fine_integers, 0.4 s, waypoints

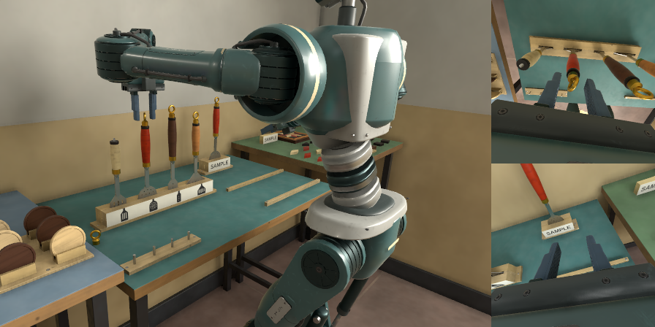R 474 -331 208, 87 -7 -50, -9 -100 0, 42. L 544 176 306, 0 0 -100, -14 -99 0, 39. Base. Camera -373 782 502, 62 -72 -30, -75 -66 4
47386,-33095,20774,26790,-1198,15566,4247,54440,17596,30569,31323,-2158,47,3867,0,0,0

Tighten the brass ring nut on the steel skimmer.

47382,-33098,20752,26791,-1199,15562,4247,54446,17593,30563,28843,12426,55,3866,-1,21,1
